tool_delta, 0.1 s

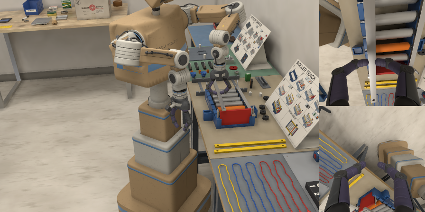R 48 809 1210, 0 100 0, -72 0 70, 27, tips 0 -22 146, 0 21 147. L 260 854 1558, 0 100 0, 100 0 1, 12, tips 0 15 129, 0 -14 130. Base. Camera 995, -3 50 86, 100 5 0

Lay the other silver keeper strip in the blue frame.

R500500500500500500501t500500500 L500500500500500500488t500486492i500524482 B465516523
